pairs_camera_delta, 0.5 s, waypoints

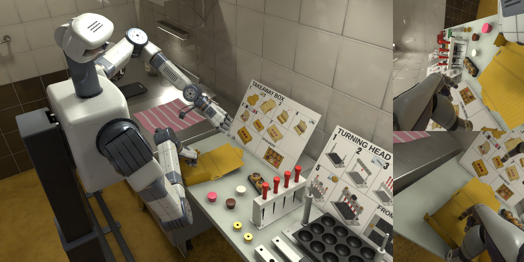R -45 162 1447, -2 85 52, 86 -25 45, 51, tips 15 2 125, 15 91 125, 6 44 74, -9 40 66, -21 40 59. L 135 0 1414, 66 49 56, -31 -50 81, 54, tips 15 0 124, 15 -94 125, 6 -43 74, -10 -40 66, -22 -39 59. Base. Camera 953, -6 -83 -55

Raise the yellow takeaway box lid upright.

R: position x=+0 y=+6 z=+3 rotation rx=-0.9 ry=+0.0 rz=+0.8 grip=+1 thumb thumb_x=+1 thumb_y=+0 thumb_z=+0 index index_x=+0 index_y=+1 index_z=+0 middle middle_x=+0 middle_y=+0 middle_z=+0 ring ring_x=+0 ring_y=+0 ring_z=+0 little little_x=+0 little_y=+0 little_z=-1 | L: position x=+10 y=+8 z=+80 rotation rx=-10.0 ry=-9.7 rz=+17.1 thumb thumb_x=+0 thumb_y=+0 thumb_z=+1 index index_x=+0 index_y=+0 index_z=+0 middle middle_x=+0 middle_y=-1 middle_z=-1 ring ring_x=+0 ring_y=+0 ring_z=+0 little little_x=+0 little_y=+0 little_z=+0 | base forward=+0 left=+0 turn_left=+0.0
